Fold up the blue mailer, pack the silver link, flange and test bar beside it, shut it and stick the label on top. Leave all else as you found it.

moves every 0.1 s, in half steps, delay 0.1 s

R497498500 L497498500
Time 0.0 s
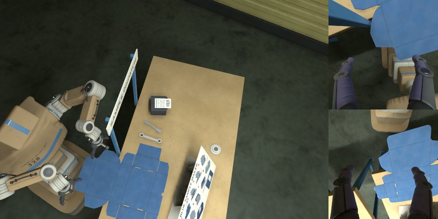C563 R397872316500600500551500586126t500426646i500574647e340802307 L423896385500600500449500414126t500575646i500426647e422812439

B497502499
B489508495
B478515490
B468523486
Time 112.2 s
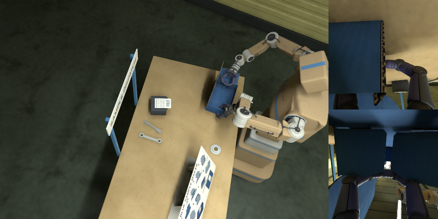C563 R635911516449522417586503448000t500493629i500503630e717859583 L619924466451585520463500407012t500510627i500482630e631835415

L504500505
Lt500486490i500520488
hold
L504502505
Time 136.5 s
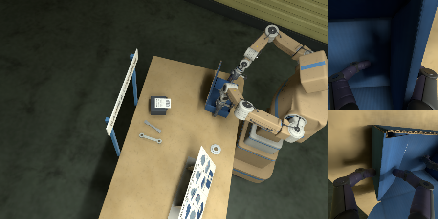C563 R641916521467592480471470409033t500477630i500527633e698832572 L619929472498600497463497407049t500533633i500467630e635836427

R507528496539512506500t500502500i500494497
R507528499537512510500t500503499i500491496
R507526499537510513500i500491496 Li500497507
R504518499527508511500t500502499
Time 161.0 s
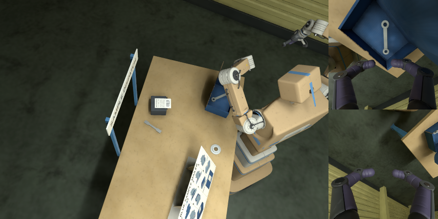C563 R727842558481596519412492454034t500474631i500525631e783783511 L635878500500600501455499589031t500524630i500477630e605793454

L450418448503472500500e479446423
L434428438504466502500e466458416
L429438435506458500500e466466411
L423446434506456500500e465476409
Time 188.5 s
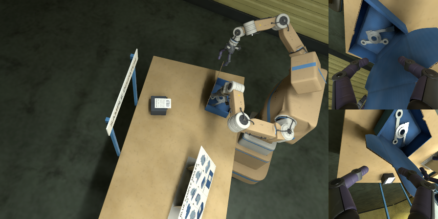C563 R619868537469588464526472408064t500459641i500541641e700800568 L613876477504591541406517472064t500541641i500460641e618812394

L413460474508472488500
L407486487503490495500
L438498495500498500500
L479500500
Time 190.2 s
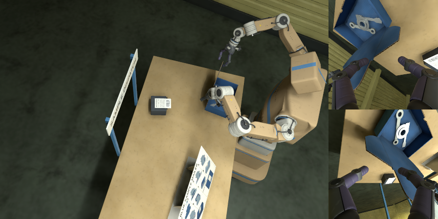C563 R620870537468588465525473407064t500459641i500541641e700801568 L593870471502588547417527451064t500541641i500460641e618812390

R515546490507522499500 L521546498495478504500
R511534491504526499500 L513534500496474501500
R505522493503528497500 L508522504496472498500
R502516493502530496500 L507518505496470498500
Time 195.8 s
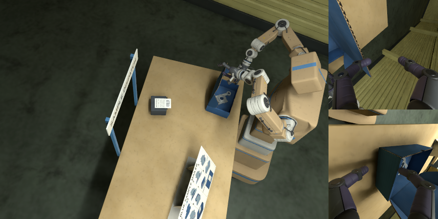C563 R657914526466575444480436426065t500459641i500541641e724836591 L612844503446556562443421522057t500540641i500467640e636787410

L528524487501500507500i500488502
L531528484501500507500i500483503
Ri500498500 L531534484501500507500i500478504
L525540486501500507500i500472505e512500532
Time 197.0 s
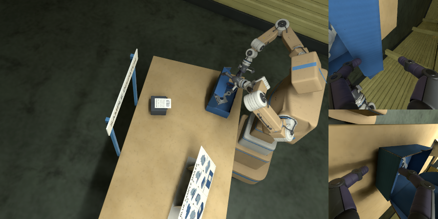C563 R657914526466575444480436426064t500460641i500541641e724836591 L620865500448560561440424524080t500541641i500444642e634792418

L465540508485500460500i500507500
R500492500 L465532506486500462500i500507501
R499458511500506497500 L483488480498492467500i500507501e486504465
R497420521497512497500 L504442452511484475500i500507501
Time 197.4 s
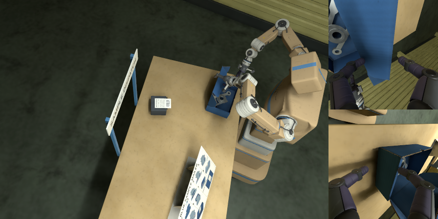C563 R656913527466576444479436426063t500460641i500539641e724835591 L613872501467578553421446530071t500541641i500453642e627800414

R495398522497514497500i500501500 L509428437516478473500i500507500
R493398522497514497500 L500442432518472466500i500506500
R478402527497512500500 L482464429518464453500i500504499
R465406527497510500500e502456493 L471480425519458445500
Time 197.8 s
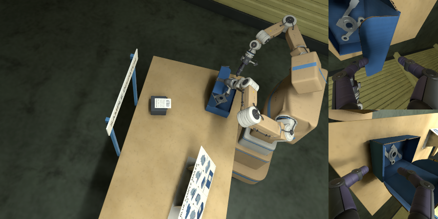C563 R655896532462575446472435429063t500460641i500539641e731828592 L614861491474578557410460513064t500541641i500460642e625797398

R450414524498510501500 L465488422519456436500i500500499
R443418522500510503500 L464490418520452434500i500499500
R439426518503512500500 L464490420518448435500i500498500
R444434514505516493500 L467492431515444437500
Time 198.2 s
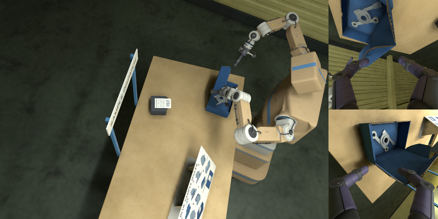C563 R644876538457574449466434433063t500460641i500539641e730820591 L607858473490577563404508475063t500540641i500461641e622806377

R453450506508520485500 L474496451505438444500i500499500e505510472
R466466500510524478500 L481500474493434451500
R476478497511526475500 L488500495482432457500
R478482495512528474500 L491502505476430460500
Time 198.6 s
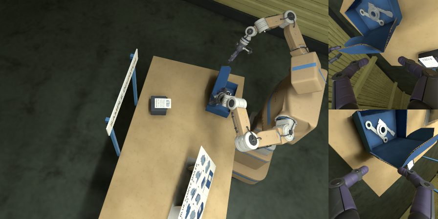C563 R635867539460582459449443436063t500460641i500539641e719810585 L601858464492580560434541437064t500541641i500460641e623809369

R471480491516536463500 L493502511470428462500
R461480485518546453500 L493504514469428463500e507454604
R459496480520550449500 L493508514470428465500e523444611
R467520476520546452500e385484333 L493514514469428466500e533448619
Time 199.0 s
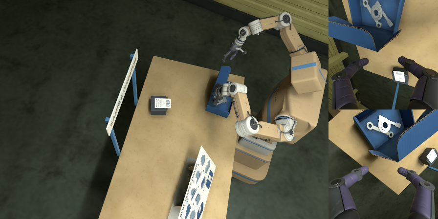C563 R628864538477595477420468450063t500460641i500540641e702800569 L599860466492592538487537408064t500541641i500460641e623801386

R482552476514532470500e424512394 L496524517469430466500e532470625
R494574481507514489500e464534476 L498540520471436469500e521504621
R506558492 L508566519482458481500e495536572
L514582514494482492500e477546522
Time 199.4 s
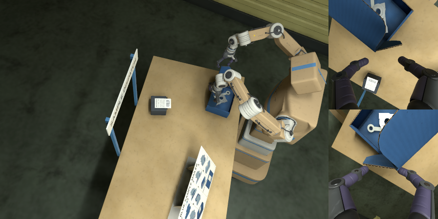C563 R625876534492599487407488464063t500460641i500540641e687800549 L598867469502599516539514409064t500541641i500460641e629795410

L511560504e479534500
Le490516501
hold
hold
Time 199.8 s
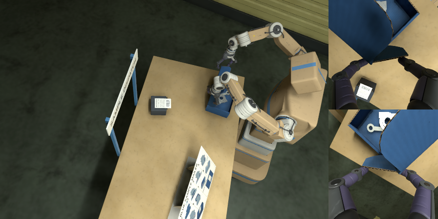C563 R625877534492599488407488464063t500460641i500540641e687801550 L599877470503599515543512410064t500541641i500460641e626801412

hold
hold
R501514483497504503500 L517514504503492500500
R503528466495508504500 L530528514507486499500
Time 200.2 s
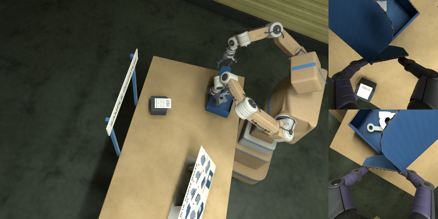C563 R625877534492599487408488464063t500460641i500540641e687801551 L599877471503599515542512410064t500541641i500460641e625801412

R509524458495506507500 L538524520510488502500
R515512456495502510500 L542512522511498507500
R517504455497490515500 L542504522511512509500
R518504459501478517500 L541504520510522512500
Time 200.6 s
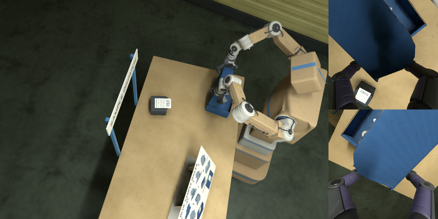C563 R626882525486598484407481467064t500459641i500540641e687805555 L607882475499598522547519414064t500541641i500460641e623805408

R525512468498478523500 L541512508516522515500
R534518479494484526500 L540518492521516516500
R541522484491486529500 L541522484526514515500t500499500
R541522486489484527500t500501499 L538522483527514514500
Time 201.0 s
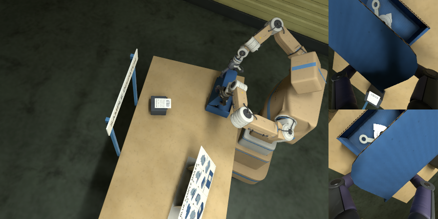C563 R630885520474595481416468456064t500459641i500540641e692807564 L614885477493595531533532411065t500541641i500460641e620807401

R539528488488484526500 L535528483526516512500
R535530489489482525500 L531530484523518512500e489538447
R532532491491480523500t500502500e539546546 L528534484523520512500
R529532494493480522500e538548541 L524530482521518509500i500501500
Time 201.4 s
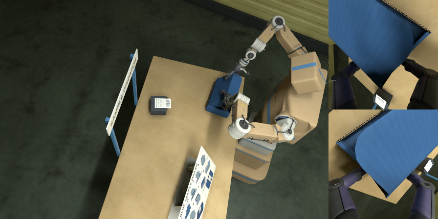C563 R638891517457585469432447449065t500459640i500541641e701815577 L621891474489585551517552416066t500541641i500459641e617814389

R519520497496488514500e524532525 L506506479510508499500t500498500
L489482478497498487500i500502500
Ri500497500 L487472482493490477500
L497476487491482468500t500501500
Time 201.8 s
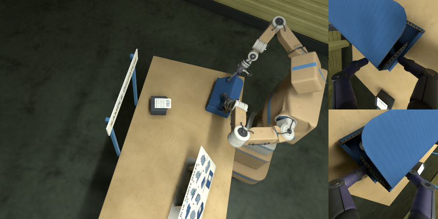C563 R641895516453581464440441446066t500460640i500543641e707821582 L622892470493583556515556418063t500540641i500460641e617819380

Rt500501501i500496500 L505478490489474457500t500501500
Ri500495500 L509478489486466446500
Rt500500501 L511476488484462438500
Ri500494499 L511474488483458430500
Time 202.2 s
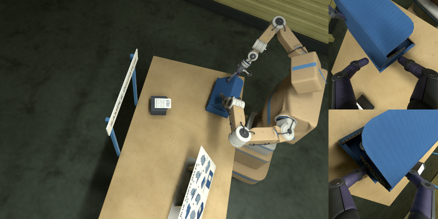C563 R641895516453581464440441446066t500460641i500542641e707821582 L623888468508586550543542420064t500540641i500460641e618817378

L512472487483456428500
Ri500494499 L515474490482456429500e495518507
L521484509484462438500e493520519
Rt500500499 L523496527487470448500
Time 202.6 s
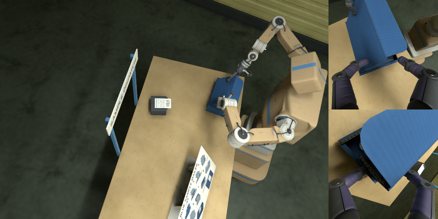C563 R641895516453581464440441446065t500459641i500541641e707821582 L626882465539580546580496440064t500540641i500460641e617820378

Ri500494500 L521514534494482471500
Rt500501499 L517526530
Ri500494500 L511522517
L505508506500500500500
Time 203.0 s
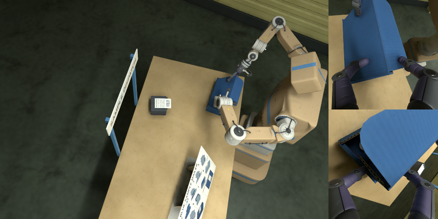C563 R641895516453581464440441446065t500459640i500540641e707821582 L630886472548574548584478450064t500541641i500460641e615825384

hold
Rt500502500 Li500499500
R503498497 L503498497i500506492
R505498496 L507502496501500502500i500512489
R508498494500498500500i500497499 L512504495503498503500i500512491
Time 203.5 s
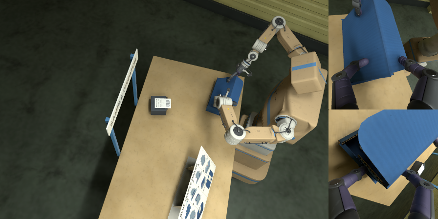C563 R641895516453581464440441446064t500458640i500539641e707821582 L630886472548574548584478450065t500541641i500460641e615826384

L512508495505500512500t500494499i500502503
Rt500503500 L509510498507502523500i500499507
R502496499i500501500 L506514500510502531500t500490494i500503498
Ri500503501 L503518503512504532500t500492492i500506494
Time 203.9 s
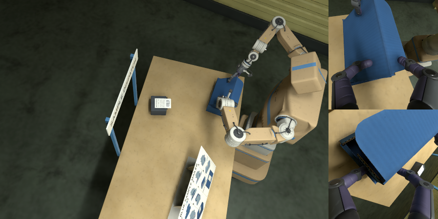C563 R642895515454581464440441445062t500458641i500536641e707822582 L631888471542576550585487449054t500539640i500469636e615826382

L503520503513504531500t500494494
R500496500t500503500i500503500 L500518503513504528500t500497497
R504498505500494503500 L501518502513506528500e502504490
R508498512503490500500i500501500 L500518500513506528500t500496497i500503498
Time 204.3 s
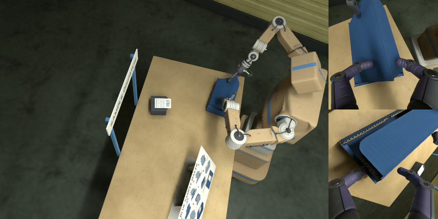C563 R642895516454581463440441445063t500459641i500539641e707822582 L631892473526578556584510447044t500534634i500473630e616828378

R513498515513488478500 L501516502515506527500t500495496i500503498
R517496514522488458500t500499500 L503516500514506525500i500503499
R519502510519492463500t500498500 L505522496514506522500i500503499
R521512506 L509524495514504522500
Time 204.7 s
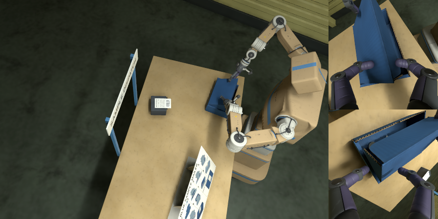C563 R644895519468589467438454436062t500461641i500540641e704817579 L631895473514576563578531445041t500532631i500474628e616830375

R522520505 L512524495515504521500
R520520502 L513524497514504520500
R516520497 L510524497513504518500t500497500
R512518495 L509520498512504514500
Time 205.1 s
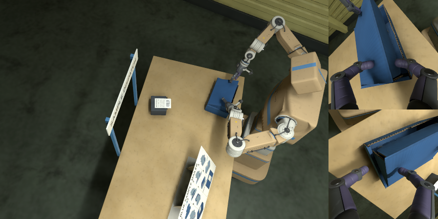C563 R648899520475592469436460434064t500460641i500540641e702817578 L632900472505571570570548447041t500531630i500474628e617837371

R509510498e497504500 L504512499508502509500
Re497496497 L503504500
hold
Lt500495499i500507498
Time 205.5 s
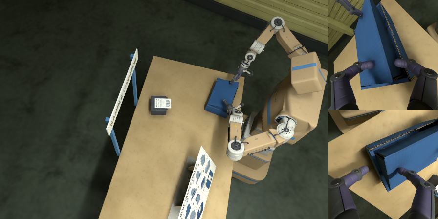C563 R649902519475592470436461434064t500460641i500540641e702818578 L633903472501567574566555449041t500531630i500474628e618841368

R502500499 Lt500497499i500505499
R504506499 L506498500500502497500t500499500i500502500
R507516499 L511496501500504497500t500502500i500499500
R509522498 L518488503500508494500t500502500i500498500
